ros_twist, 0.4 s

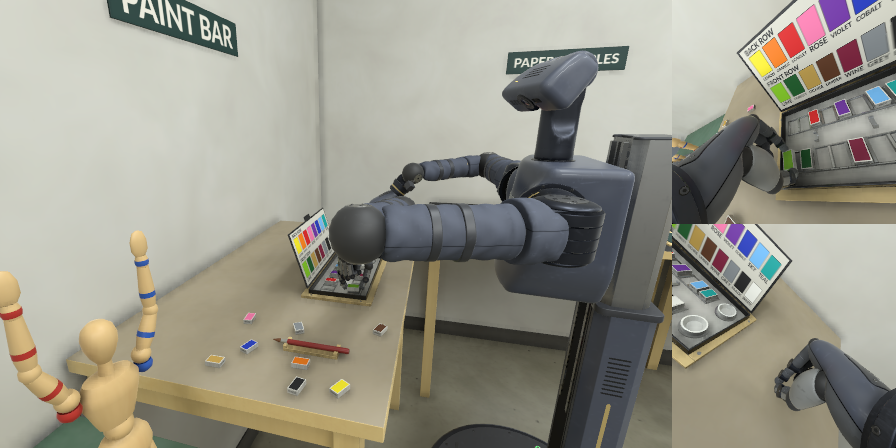R 495 -313 66, 5 2 -100, 97 25 5, 0, tips 14 37 123, 19 48 125, 6 44 68, -10 41 61, -21 40 55. L 465 89 36, 5 2 -100, -91 -41 -5, 16, tips 15 -23 125, 15 -65 126, 7 -44 65, -10 -42 58, -21 -41 52. Camera 226 866 433, 33 -90 -28, -94 -34 -1

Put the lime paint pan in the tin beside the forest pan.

right_twist: {linear: {x: 0.000, y: 0.000, z: 0.000}, angular: {x: 0.00, y: 0.00, z: 0.00}}
right_gripper: {position: 0.000}
right_thumb: {thumb_x: 0.000, thumb_y: 0.000, thumb_z: 0.000}
right_index: {index_x: 0.000, index_y: 0.000, index_z: 0.000}
right_middle: {middle_x: 0.000, middle_y: 0.000, middle_z: 0.000}
right_ring: {ring_x: 0.000, ring_y: 0.000, ring_z: 0.000}
right_little: {little_x: 0.000, little_y: 0.000, little_z: 0.000}
left_twist: {linear: {x: 0.001, y: 0.001, z: -0.031}, angular: {x: 0.00, y: 0.00, z: -0.22}}
left_gripper: {position: 0.001}
left_thumb: {thumb_x: -0.003, thumb_y: 0.001, thumb_z: -0.001}
left_index: {index_x: 0.000, index_y: 0.000, index_z: 0.000}
left_middle: {middle_x: 0.000, middle_y: 0.000, middle_z: 0.000}
left_ring: {ring_x: -0.002, ring_y: -0.004, ring_z: -0.004}
left_little: {little_x: 0.000, little_y: 0.000, little_z: 0.000}
